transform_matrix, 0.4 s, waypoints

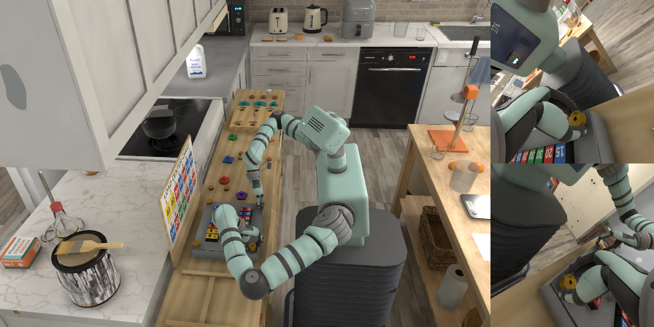R 353 -103 912, 0 0 -100, -25 97 0, 23, tips 12 21 104, 21 56 105, 5 58 105. L 355 141 912, 0 0 -100, 91 42 0, 23, tips 13 -20 105, 20 -56 104, 5 -55 105. Base. Camera 216 1114 2012, 12 -80 -58, -99 -12 -4
right matrix: -0.968 -0.252 -0.004 0.353 -0.252 0.968 -0.002 -0.103 0.004 -0.001 -1.000 0.912; gripper: 0.023; thumb: 0.012 0.021 0.104; index: 0.021 0.056 0.105; middle: 0.005 0.058 0.105
left matrix: -0.416 0.909 0.002 0.355 0.909 0.416 -0.001 0.141 -0.002 0.001 -1.000 0.912; gripper: 0.023; thumb: 0.013 -0.020 0.105; index: 0.020 -0.056 0.104; middle: 0.005 -0.055 0.105
base: 0.000 0.000 0.000

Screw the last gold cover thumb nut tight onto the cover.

right matrix: -0.967 -0.253 -0.004 0.339 -0.253 0.967 -0.004 -0.089 0.004 -0.003 -1.000 0.911; gripper: 0.026; index: 0.020 0.057 0.105
left matrix: -0.419 0.908 0.000 0.344 0.908 0.419 -0.001 0.124 -0.001 0.000 -1.000 0.912; gripper: 0.025; index: 0.020 -0.057 0.104; middle: 0.005 -0.057 0.105
